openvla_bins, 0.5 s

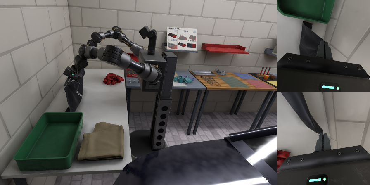R -577 -318 1638, -61 73 31, -79 -49 -37, 3. L -510 -54 1144, -61 73 31, -79 -50 -37, 2. Base. Camera 1626, 7 -88 -46

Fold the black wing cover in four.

171 163 152 131 138 110 8 171 163 152 132 138 110 7 128 128 128
